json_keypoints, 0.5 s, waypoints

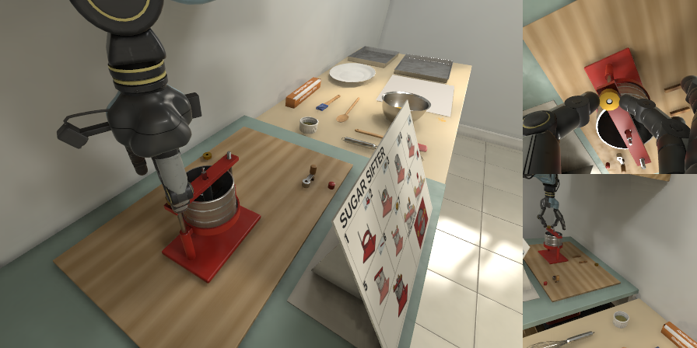R 709 49 212, 0 0 -100, 88 -47 1, 24, tips 0 -25 176, 30 95 176, 0 22 178, -30 95 176. Camera 432 248 510, 38 -67 -64, -87 -50 1
{"arm": {"points": [708.0, 49.5, 332.0, 689.4, 59.6, 211.9, 727.7, 38.9, 212.1], "thumb": [0.0, -25.1, 175.7], "index": [30.3, 94.9, 175.9], "middle": [0.0, 21.7, 178.3], "ring": [-30.3, 94.9, 176.4]}}

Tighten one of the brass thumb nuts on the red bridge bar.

{"arm": {"points": [708.4, 49.8, 332.3, 680.8, 44.3, 212.2, 736.4, 55.7, 212.3], "thumb": [0.0, -32.0, 175.2], "index": [30.3, 111.9, 166.9], "middle": [0.0, 29.4, 177.7], "ring": [-30.3, 111.9, 167.4]}}
